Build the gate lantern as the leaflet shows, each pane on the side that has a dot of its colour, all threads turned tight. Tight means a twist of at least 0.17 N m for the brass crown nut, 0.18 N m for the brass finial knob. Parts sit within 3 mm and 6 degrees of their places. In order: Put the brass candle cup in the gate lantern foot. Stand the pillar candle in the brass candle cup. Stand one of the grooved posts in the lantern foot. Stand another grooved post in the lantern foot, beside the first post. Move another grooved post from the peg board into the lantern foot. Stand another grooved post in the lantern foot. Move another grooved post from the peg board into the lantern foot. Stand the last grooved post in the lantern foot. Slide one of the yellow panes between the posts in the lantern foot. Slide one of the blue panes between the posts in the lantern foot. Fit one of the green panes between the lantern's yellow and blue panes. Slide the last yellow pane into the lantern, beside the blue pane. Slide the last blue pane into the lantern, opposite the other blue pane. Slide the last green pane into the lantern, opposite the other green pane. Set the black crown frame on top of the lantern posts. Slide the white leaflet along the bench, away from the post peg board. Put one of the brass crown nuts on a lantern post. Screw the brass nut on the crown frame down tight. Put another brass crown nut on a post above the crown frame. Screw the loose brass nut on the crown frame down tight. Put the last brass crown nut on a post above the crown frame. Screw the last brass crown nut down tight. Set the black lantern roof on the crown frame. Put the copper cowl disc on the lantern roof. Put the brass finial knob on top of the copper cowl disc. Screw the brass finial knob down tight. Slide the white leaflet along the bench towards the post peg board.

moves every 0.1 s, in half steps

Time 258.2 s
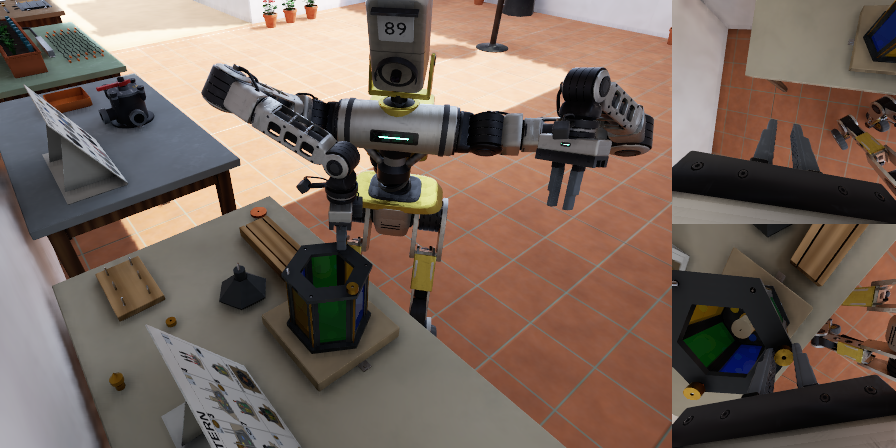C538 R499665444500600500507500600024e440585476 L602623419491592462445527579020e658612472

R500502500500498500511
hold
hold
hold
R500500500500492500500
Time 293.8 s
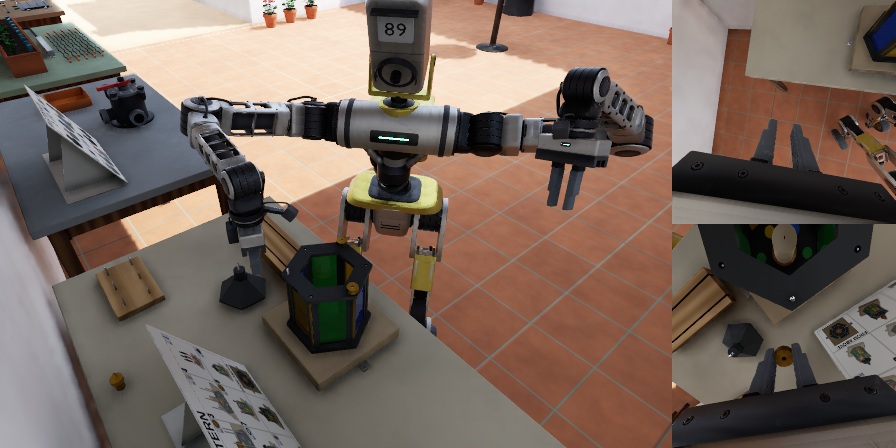C538 R453663423499600500526500403022e420606486 L602623419491592462445527579020e658612472

R550462495500424500500
R548454495500426500500
R546450494500430500500e524476477
R542458494500436500500e523478480
R536474495500444500500e519488482
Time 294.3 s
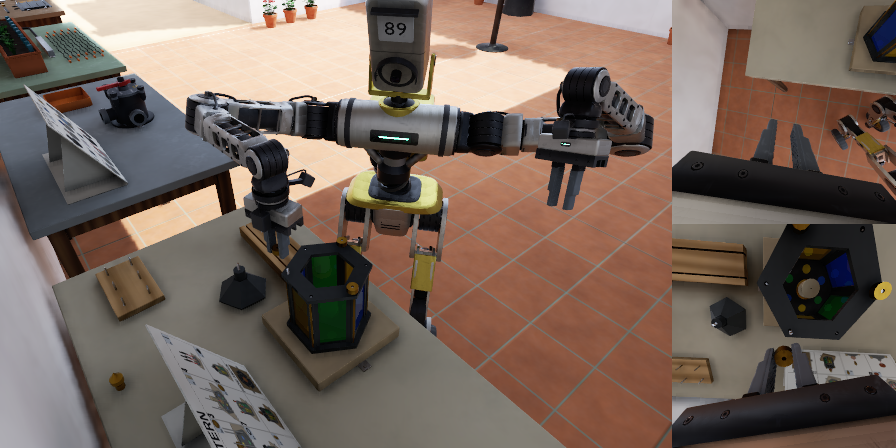C538 R467650421500600499584500446022e426601480 L602623419491592462445527579020e658612472

R522506498500464500500
R508532501500484500500
R502528502
R500510500
hold
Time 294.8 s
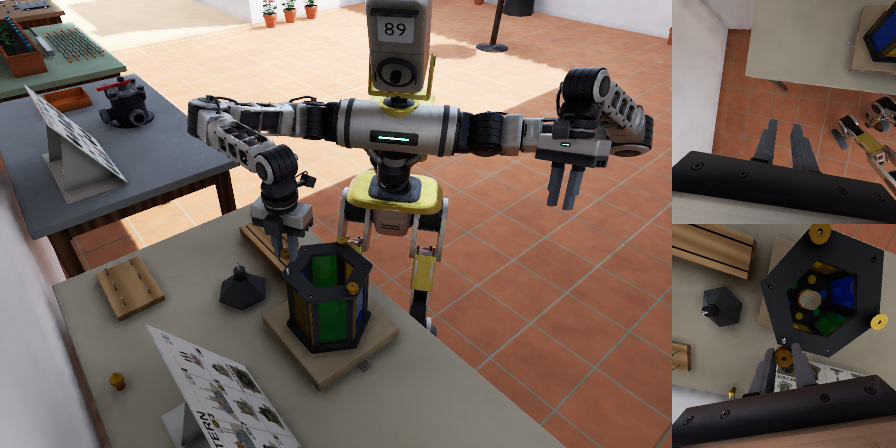C538 R470654421500600499592500462022e426603479 L602623419491592462445527579020e658612472

hold
R500516500
R500530500
R500534500
R500528500
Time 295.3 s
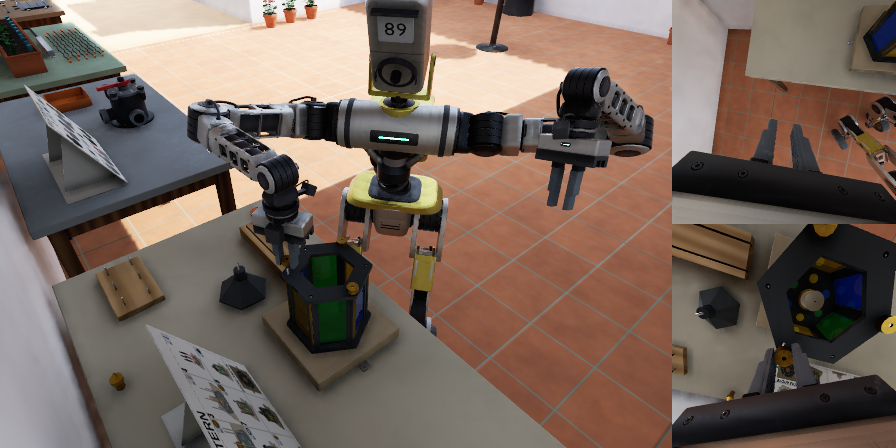C538 R470660421500600499592500461022e426605478 L602623419491592462445527579020e658612472

R498522500
R500516500
R500512500
R500510500
hold
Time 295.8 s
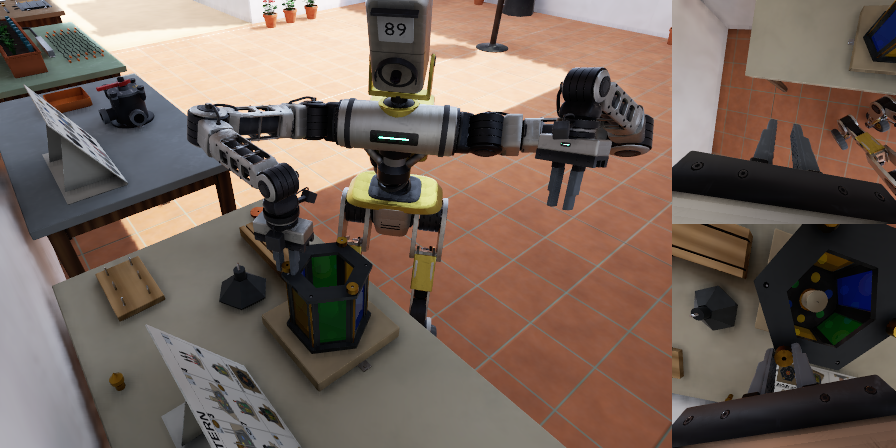C538 R470663421500600499592500461022e425607478 L602623419491592462445527579020e658612472

R500502500
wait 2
R500506500
R500510500
R500508500
hold
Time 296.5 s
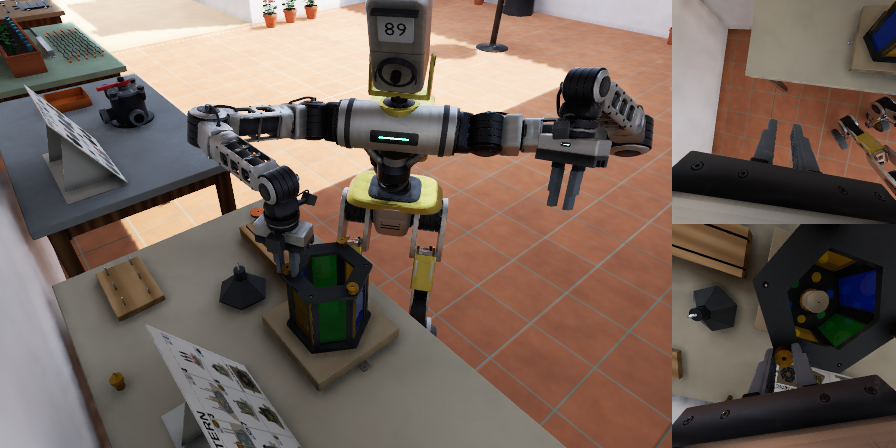C538 R470665421500600499592500461022e425607478 L602623419491592462445527579020e658612472

hold
R500502500500546500500e502492500
R500502500500592500500
R500502500500608500500
R500502500500610500500e503486504
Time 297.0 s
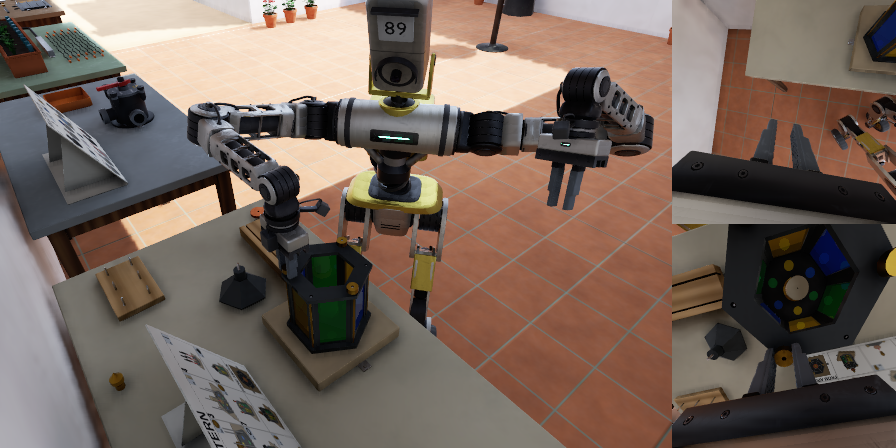C538 R470665421500600500552500414022e426606478 L602623419491592462445527579020e658612472

R500502500500610498500
R500504500500610498500
R500502500500610500500
R500502500500610500500e503486504
R500502500500610500500
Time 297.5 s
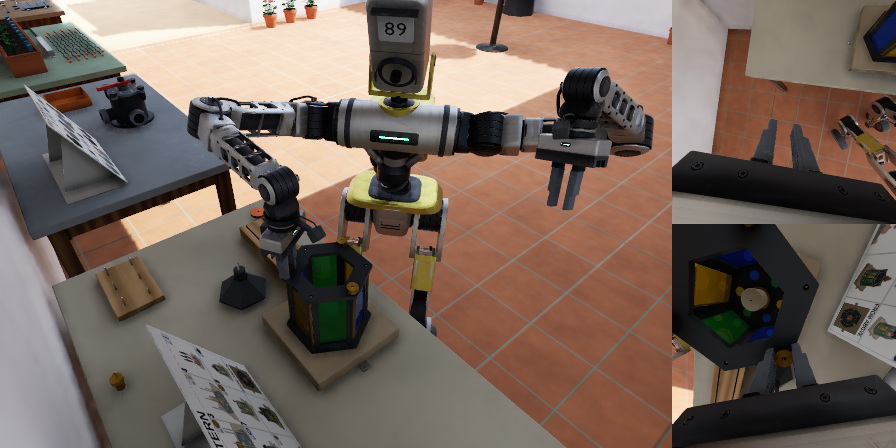C538 R470665421500600500453500412022e427603478 L602623419491592462445527579020e658612472

R500504500500610500500
R500502500498610500500
R500502500498610500500e505484503
R500502500498610500500
R500504500500610500500
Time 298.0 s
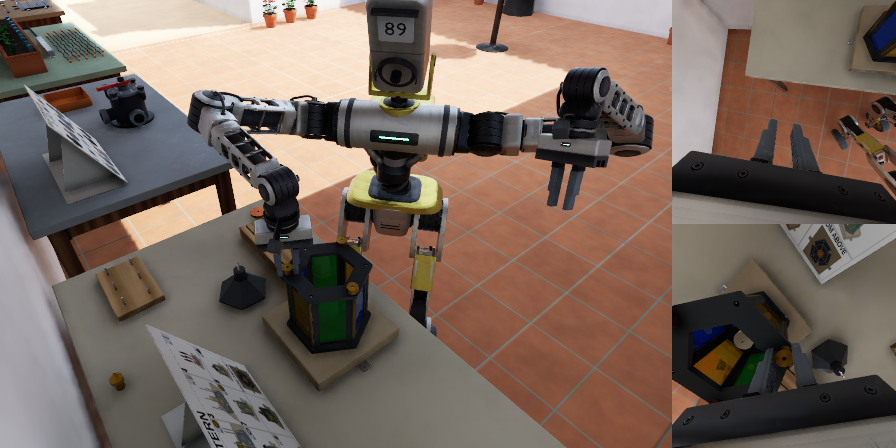C538 R470665421500600500400500494022e428599479 L602623419491592462445527579020e658612472

R500502500500610500500
R500502502500610500500e507482503
R500502502500608500500
R500504502500608500500
R500502500500610500500
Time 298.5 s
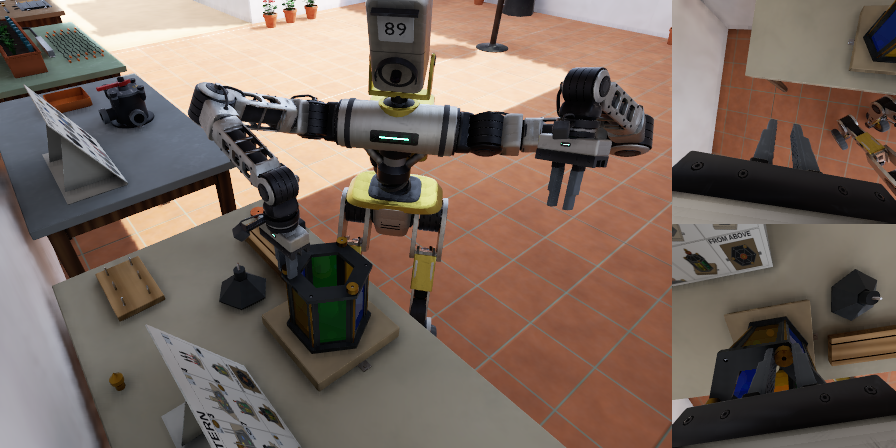C538 R470665421500600500442500582022e430595479 L602623419491592462445527579020e658612472

R500502500500610500500e511480502
R500502500500610500500
R500504500500610500500
R500504500500610500500
R500502500500602500500
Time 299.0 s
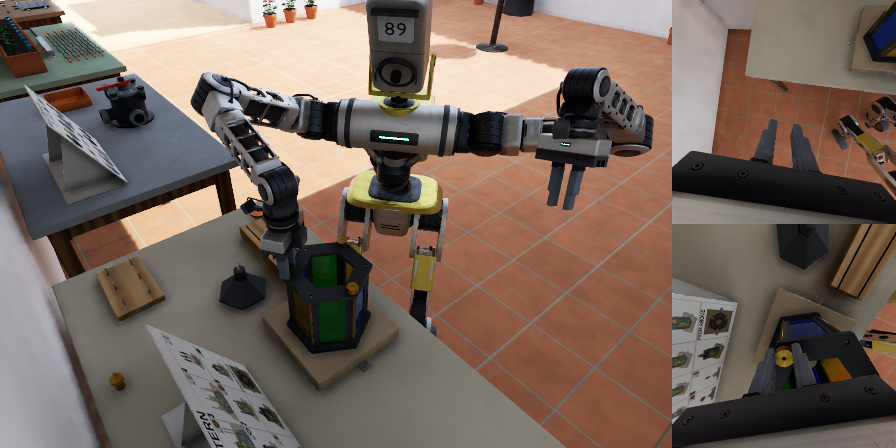C538 R470665421500600500539500592022e432590479 L602623420491592462445527579020e658612472

R500502500500564500500
R500502500500524500500
hold
hold
R500504500500498500512
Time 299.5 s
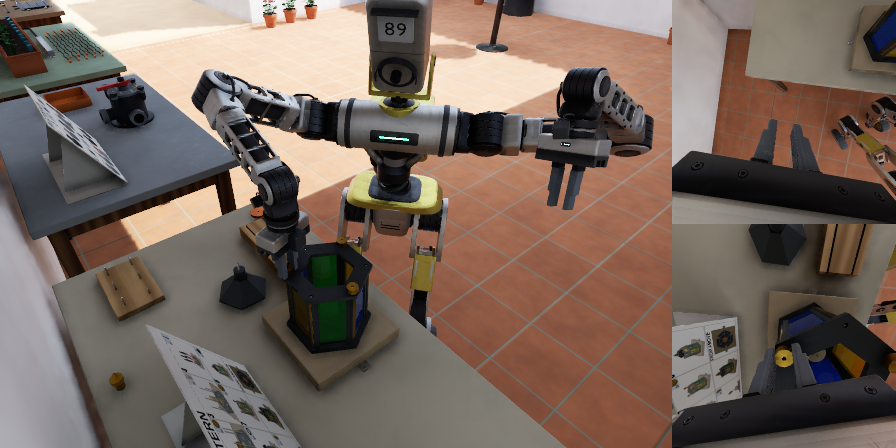C538 R470665421500600500557500582022e433589480 L602623419491592462445527579020e658612472

hold
hold
hold
R502498500498492500500
R500498500500454500500e498502500
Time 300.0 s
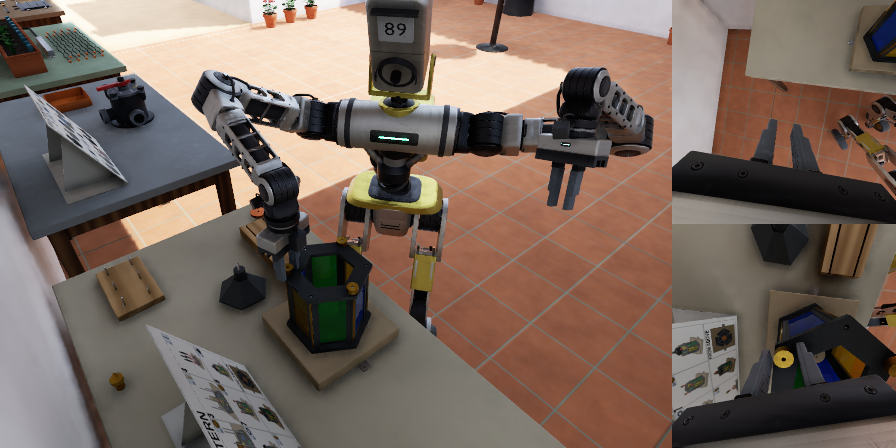C538 R470665421500600499551501586034e433589480 L602623419491592462445527579020e658612472

R500498500500412500500
R500500500500390500500
R500502500500386500500
R500500500500386500500
R500500500500386500500e492514499
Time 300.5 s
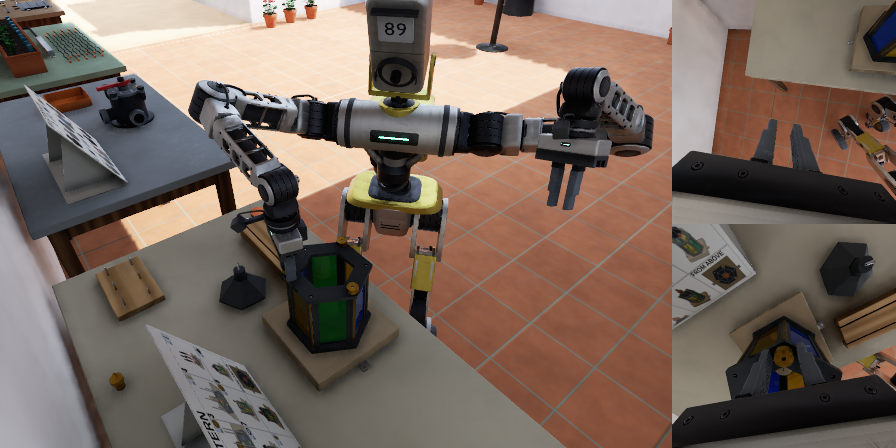C538 R470665421500600500463500593034e430594479 L602623419491592462445527579020e658612472

R500500500500386502500
R500500500500388500500
R500500500500388500500
R500500500500386500500
R500500500500386500500e496510499
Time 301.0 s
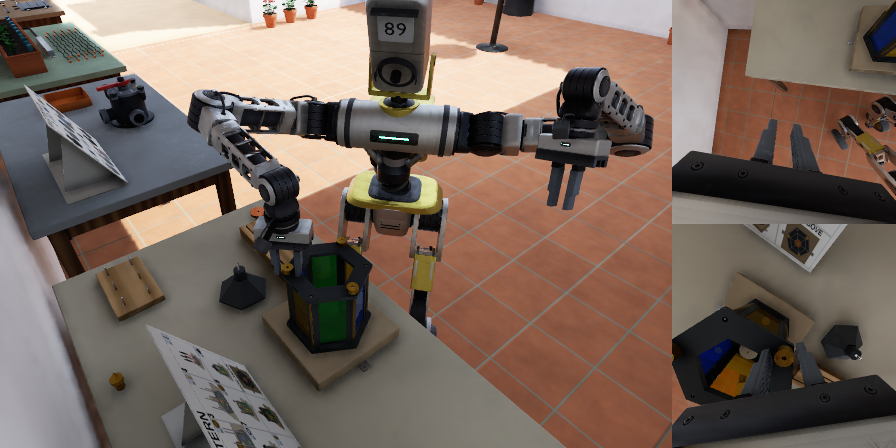C538 R470665421500600500400500503034e428599479 L602623419491592462445527579020e658612472

R500500500500386500500
R500500500500386500500
R500502500500386500500
R500502498500388500500e496512499
R500500500500388500500
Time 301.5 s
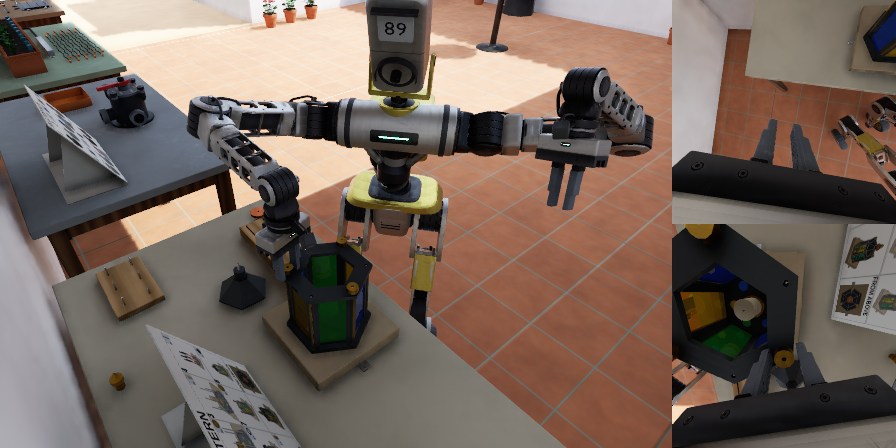C538 R470665421500600500439500421034e427602478 L602623419491592462445527579020e658612472

R500498500500386500500
R500500500500386500500
R500500500500386500500e498506500
R500500500500386500500
R500500500500386502500
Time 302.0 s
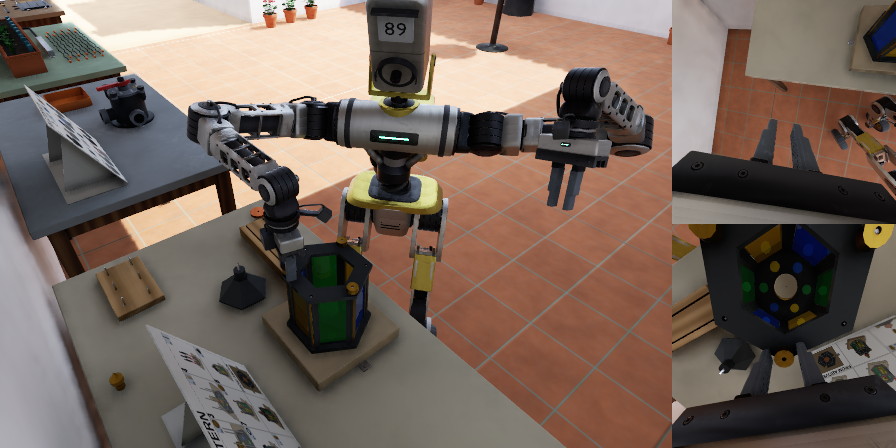C538 R470665421500600499549500413034e426605478 L602623419491592462445527579020e658612472

R500500500500386502500
R500500500500386500500e500506498
R498500500500388500500
R500500500500388500500
R500502500500394500500
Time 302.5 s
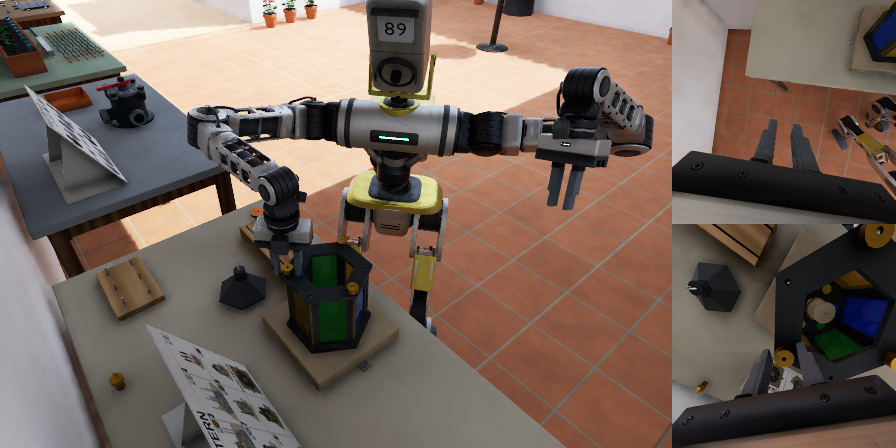C538 R470665421500600499600500499034e425608478 L602623419491592462445527579020e658612472

R500500500500432500500
R500500500
hold
hold
R500500500500500502466
hold
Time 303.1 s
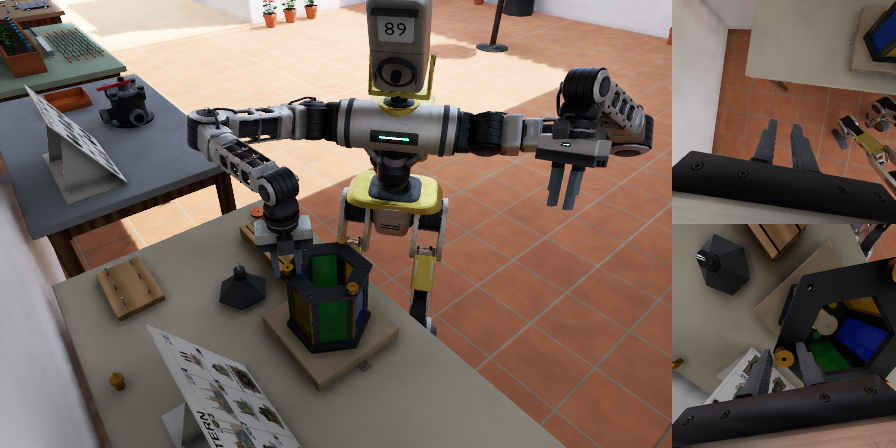C538 R470665421500600499598500519023e425609478 L602623419491592462445527579020e658612472

R500500500500500500500
hold
R500500500500508500500
R500500500500548500500e502488502
R500500500500590500500
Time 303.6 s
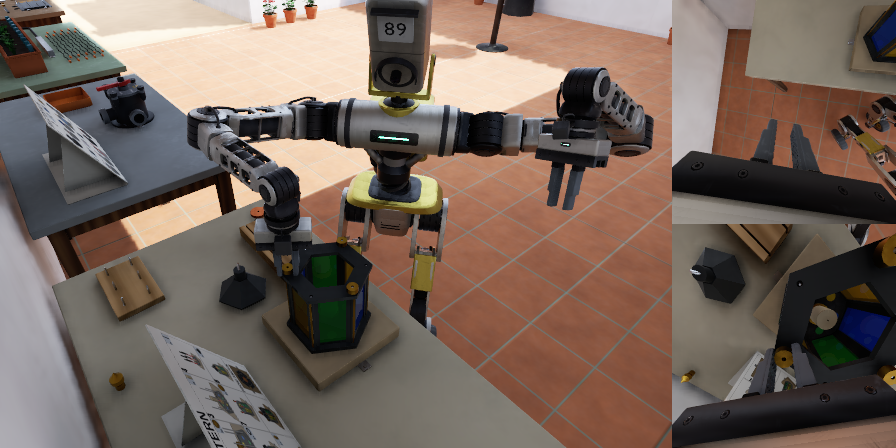C538 R470665421499600500600501495022e425608478 L602623419491592462445527579020e658612472

R500500500500610500500
R500500500500612498500
R500500500500612498500
R500500500500614500500e502488502
R500500500500614500500
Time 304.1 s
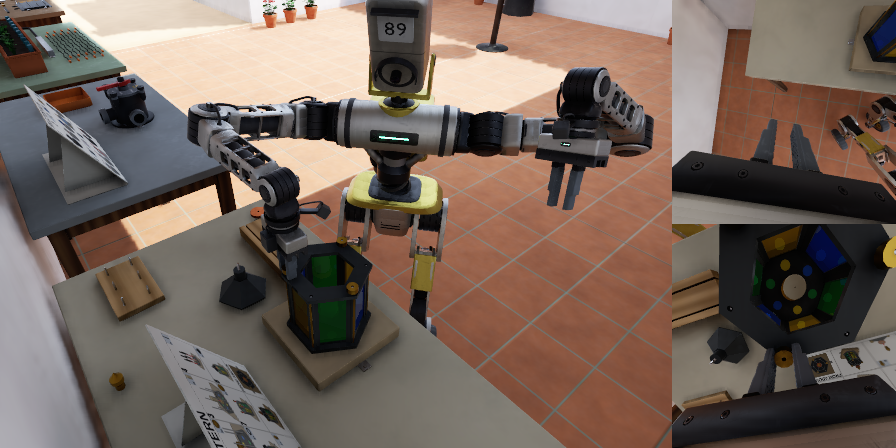C538 R470665421499600500546500411022e426606478 L602623419491592462445527579020e658612472

R500500500498614500500
R500500500498614500500e503486504
R500500500500614498500
R500500500498614498500
R500500500498614500500e503484504
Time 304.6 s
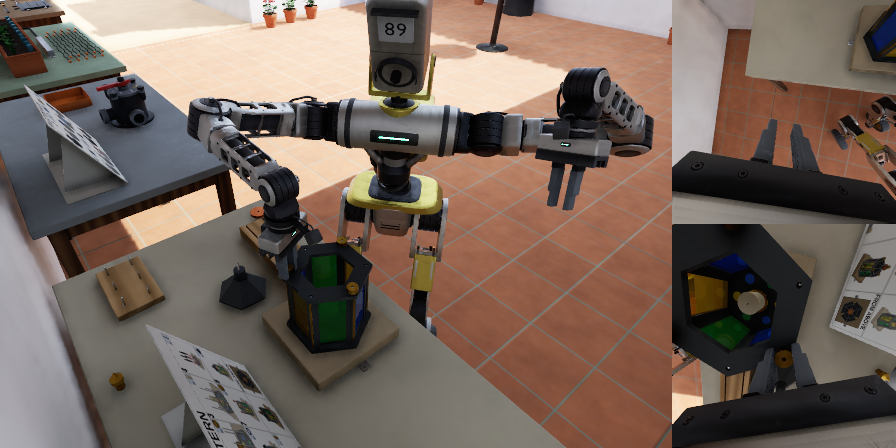C538 R470665421500600500454500411022e427603478 L602623419491592462445527579020e658612472

R500500500500614500500
R500500500500614500500
R500500500500614500500
R500500500500614500500e507482503
R500500500500614500500
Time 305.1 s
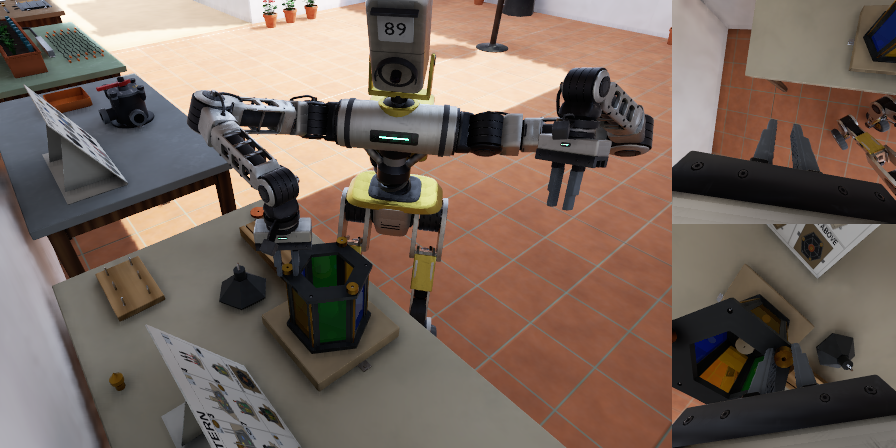C538 R470665421500600500400500508022e428599479 L602623419491592462445527579020e658612472

R500500500500614500500
R500500500500612500500
R500500500500612500500e509480502
R500500500500614500500
R500500500500614500500
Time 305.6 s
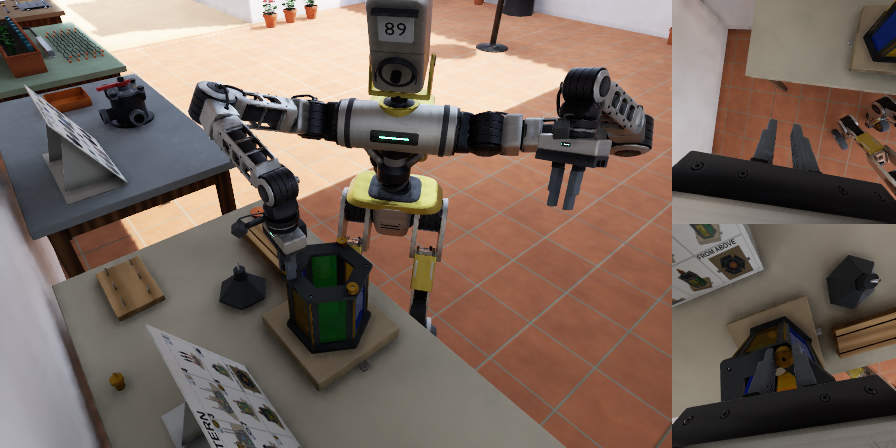C538 R470665421500600500457500590022e430595479 L602623419491592462445527579020e658612472

R500500500500614500500
R500500500500614500500
R500500500500614500500e514476501
R500500500500606500500
R500500500500566500500
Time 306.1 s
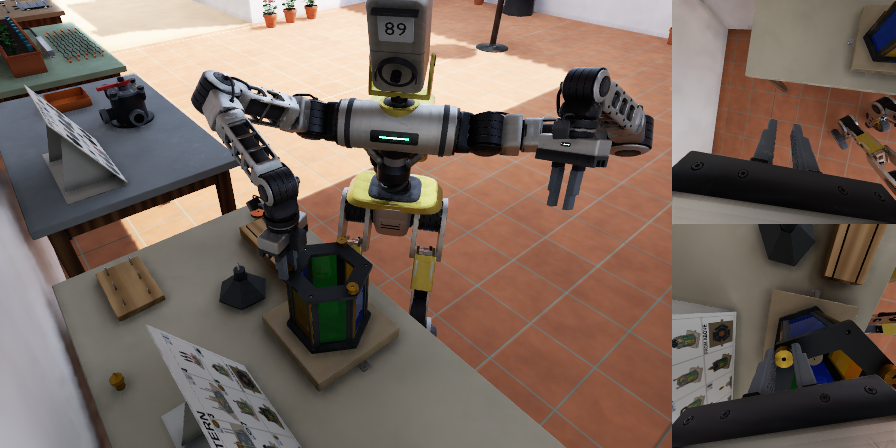C538 R470665421500600500553500585022e433589479 L602623419491592462445527579020e658612472

R500500500500524500500
hold
hold
R500500500500500500512
hold
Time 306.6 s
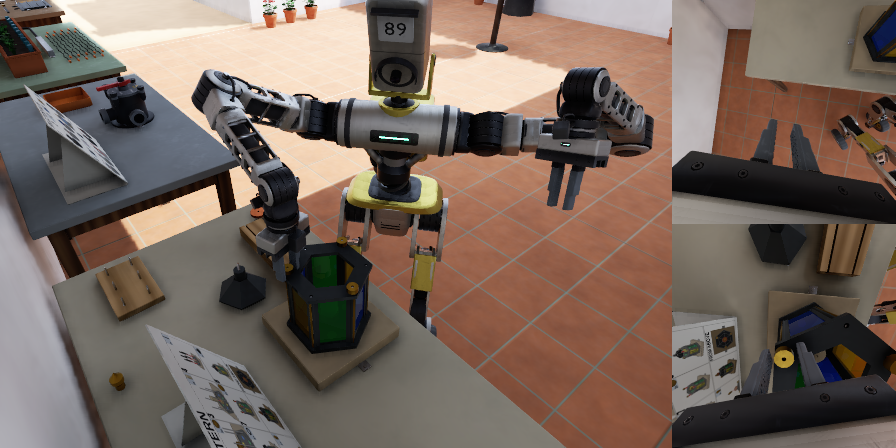C538 R470665421500600500556500583035e433589480 L602623419491592462445527579020e658612472

hold
hold
R500500500500492500500
R500500500500452500500
R500500500500410500500
R500500500500392500500
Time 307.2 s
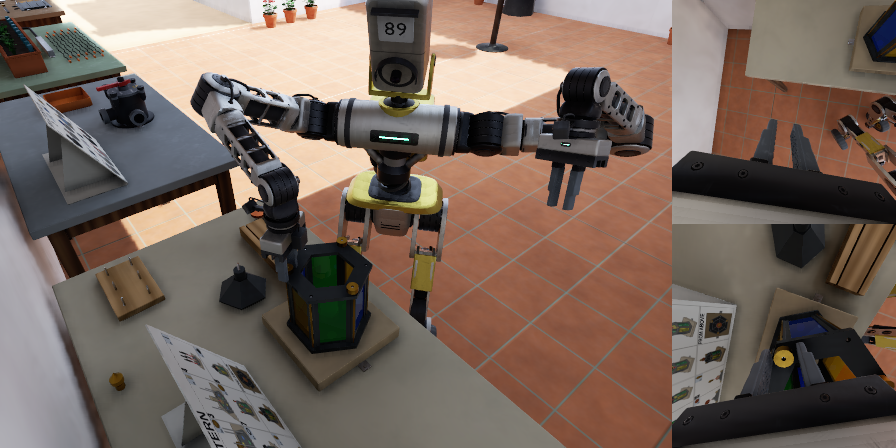C538 R470665421500600500535500594034e432591479 L602623419491592462445527579020e658612472

R500500500500388500500
R500500500500386500500e492514499
R500500500500386500500
R500500500498386500500
R500500500498386500500
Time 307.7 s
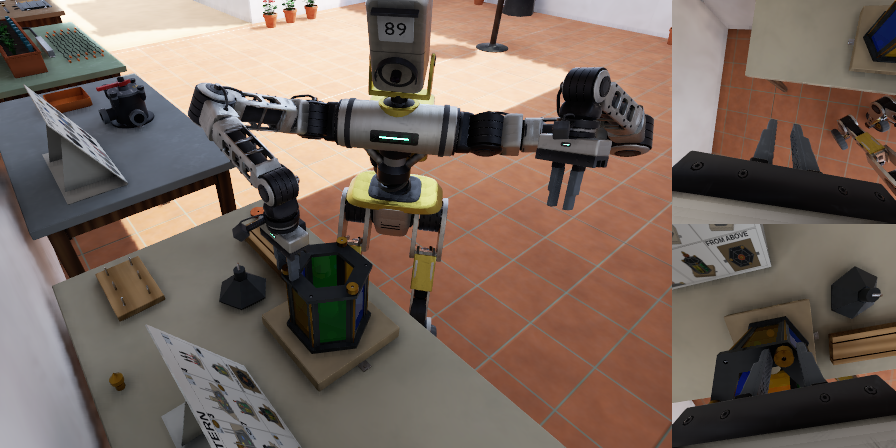C538 R470665421500600500429500570034e429596479 L602623419491592462445527579020e658612472

R500500500500386502500
R500500500500386502500e497512496
R500500500500388500500
R500500500500388500500
R500502500500386500500
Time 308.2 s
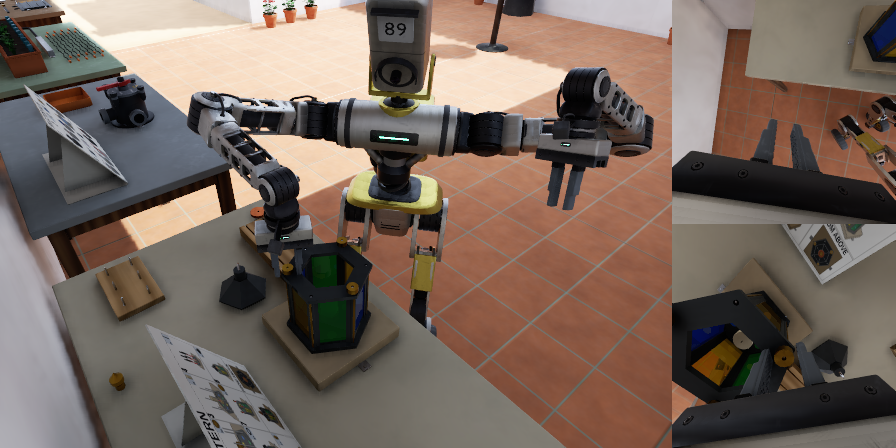C538 R470665421500600499404499472034e427600479 L602623419491592462445527579020e658612472

R500500500500386500500e498508498
R500500500500386500500
R500500500500386500500
R500500500500386502500
R500500500500388502500
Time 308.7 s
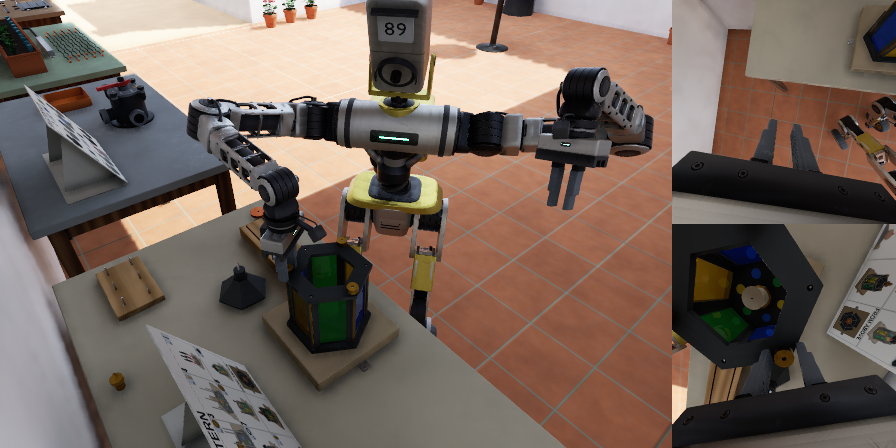C538 R470665421500600499467499406034e426604478 L602623419491592462445527579020e658612472

R500500500502388500500e500506498
R500500500502386500500
R500500500500386500500
R500500500500386500500
R500500500500386500500e498510498
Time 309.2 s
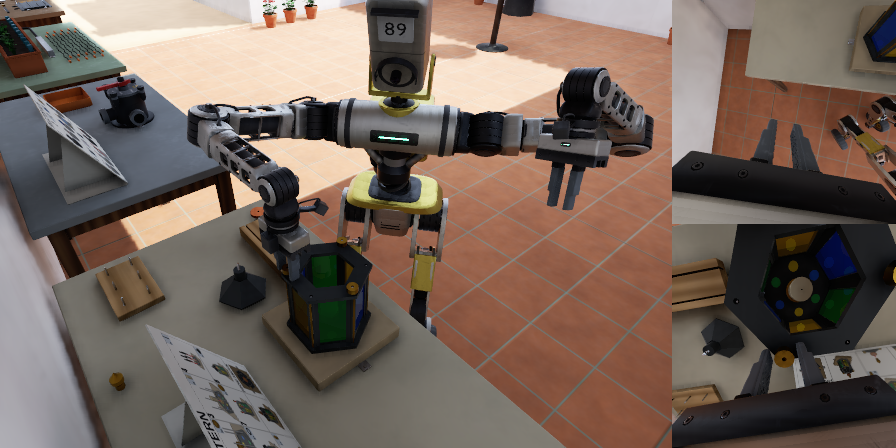C538 R470665421500600500566500425034e425607478 L602623419491592462445527579020e658612472

R500500500500386500500
R500500500500386500500
R500500500500394500500e502502498
R500500500500434502500
R500500500500476502500
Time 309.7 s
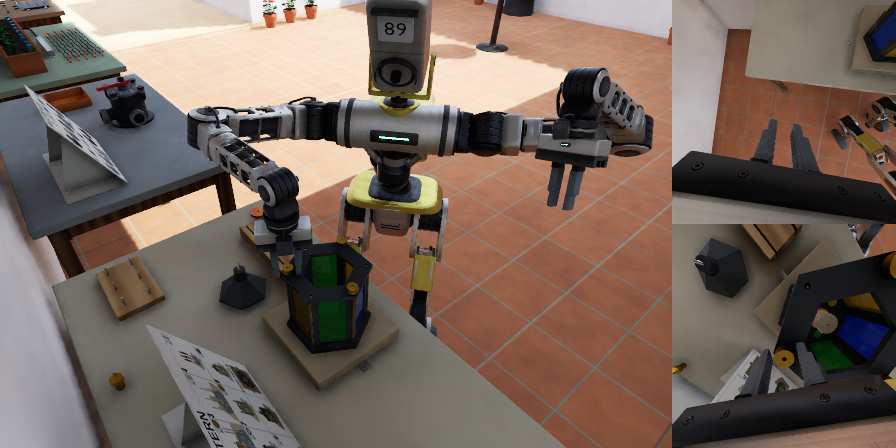C538 R470665421500600500599500515034e425608478 L602623419491592462445527579020e658612472

hold
hold
R500500500500502500466
hold
hold
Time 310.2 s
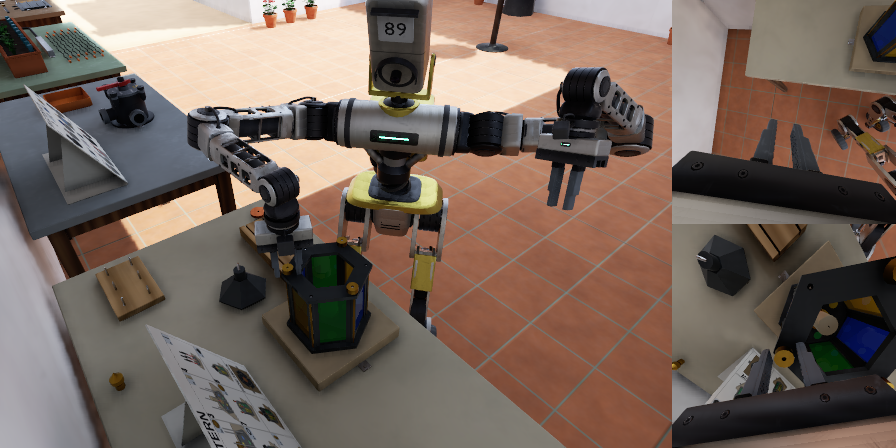C538 R470665421499600500598501518034e425608478 L602623419491592462445527579020e658612472

hold
hold
hold
R500500500500506500500
R500500500500546500500
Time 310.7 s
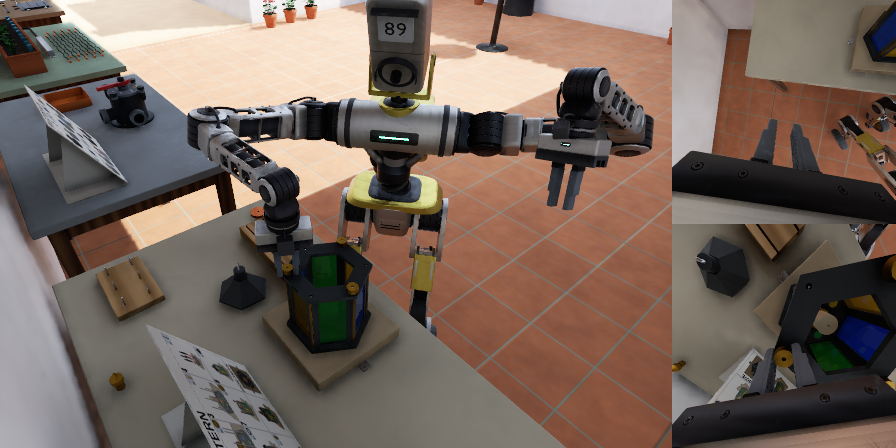C538 R470665421499600500599501517022e425608478 L602623419491592462445527579020e658612472

R500500500500590500500
R500500500500610498500
R500500500498612498500
R500500500498614500500e502488502
R500500500500614500500
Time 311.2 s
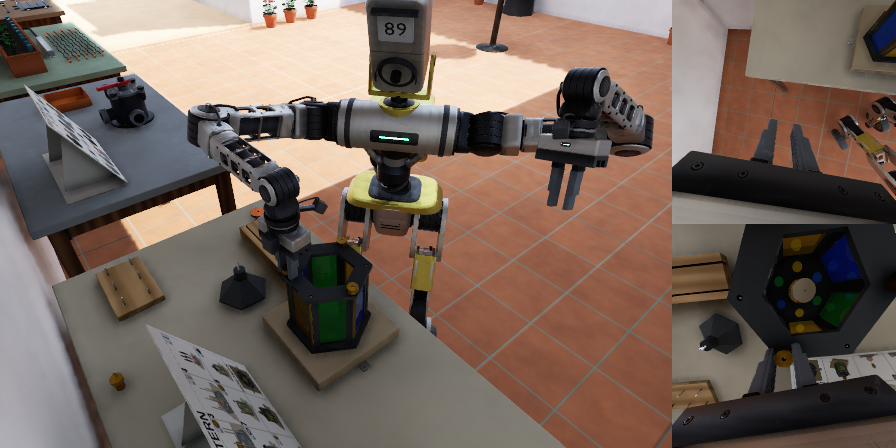C538 R470665421500600500571500429022e426607478 L602623419491592462445527579020e658612472

R500500500500614500500
R500500500500614500500e503486504
R500500500498614500500
R500500500498614500500
R500500500498614500500e503484504
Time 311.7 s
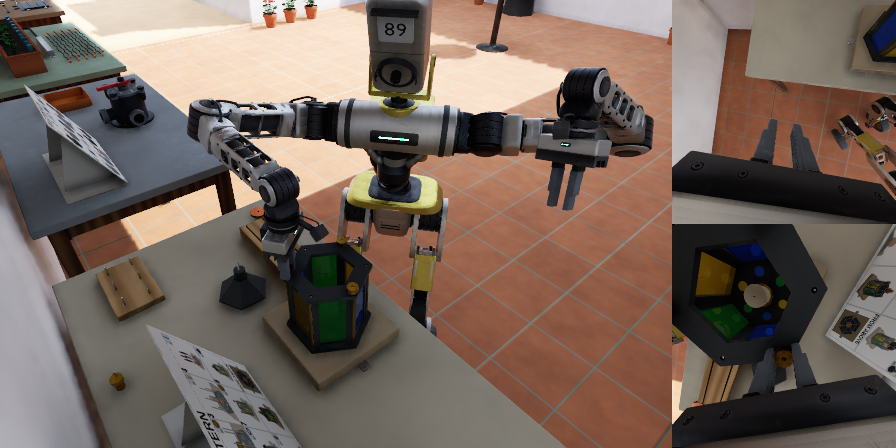C538 R470665421500600500463500407022e426604478 L602623419491592462445527579020e658612472

R500500500498614500500
R500500500498614500500
R500500500498614500500
R500500500498614500500e505484503
R500500500498614500500
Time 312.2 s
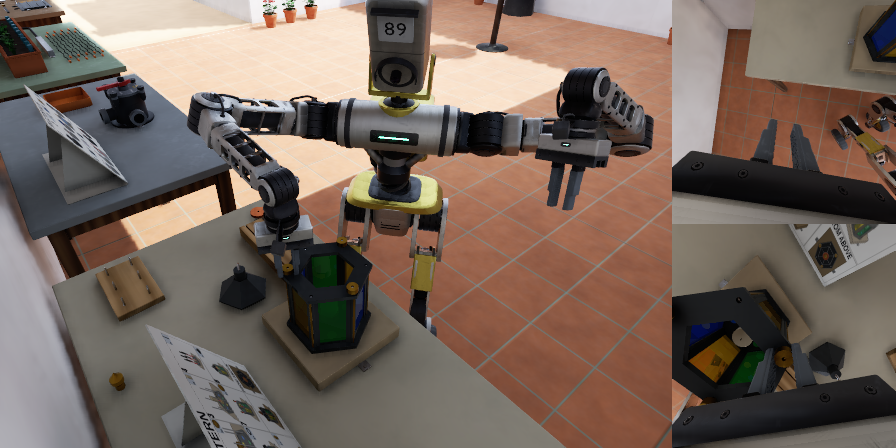C538 R470665421500600500401500487022e428600478 L602623419491592462445527579020e658612472

R500500500498612500500
R500500500498612500500
R500500500498614500500e509480502
R500500500500614500500
R500500500500614500500
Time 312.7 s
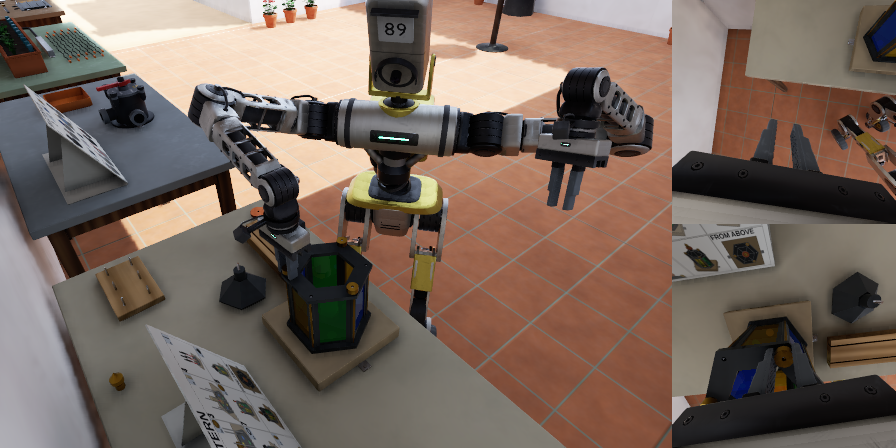C538 R470666421500600500440500580022e429596479 L602623419491592462445527579020e658612472

R500500500500614500500
R500500500500614500500e511478502
R500500500500614500500
R500500500500614500500
R500500500500606500500
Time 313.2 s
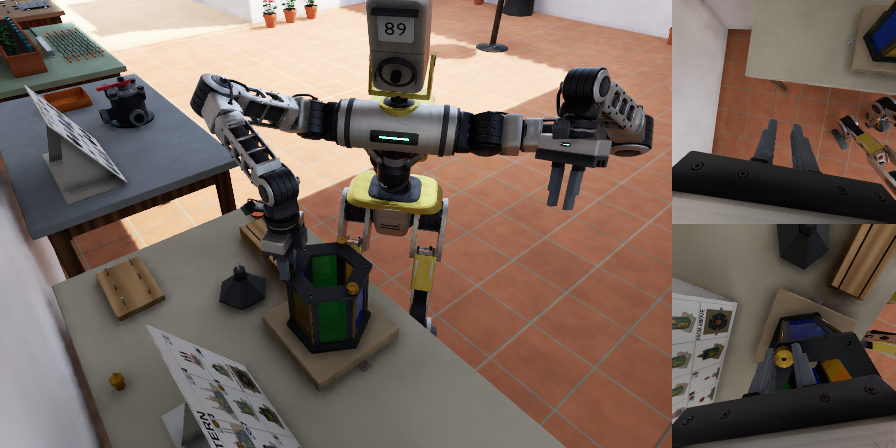C538 R470666421500600500530500595022e432591479 L602623419491592462445527579020e658612472

R500500500500566500500
R500500500500524500500
hold
hold
R500500500500500500512
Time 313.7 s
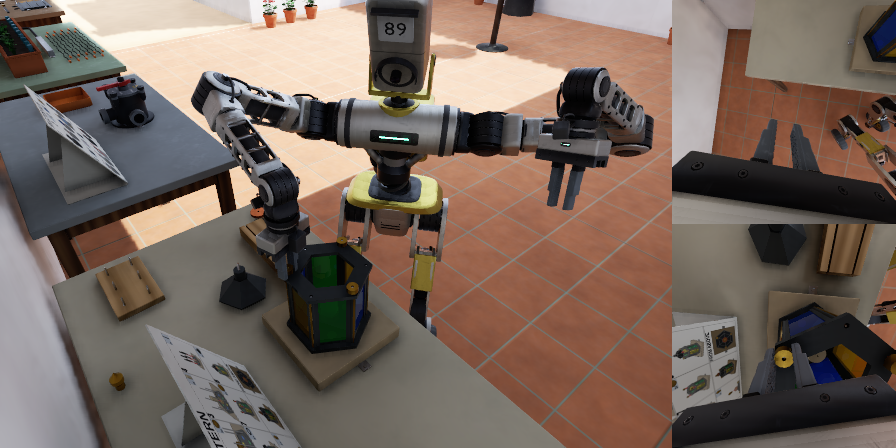C538 R470666421500600500557500582025e433590479 L602623419491592462445527579020e658612472

hold
hold
hold
R500500500500492500500
R500500500500454500500
R500500500500410500500
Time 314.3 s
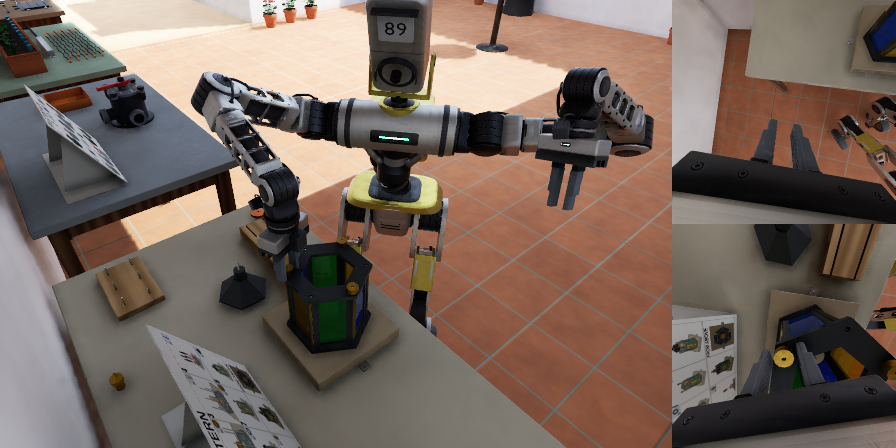C538 R470665421500600500545500590034e432591479 L602623419491592462445527579020e658612472

R500500500500390500500e490514500
R500502500500388500500
R500500500500386500500
R500502500500386500500
R500500500500386500500
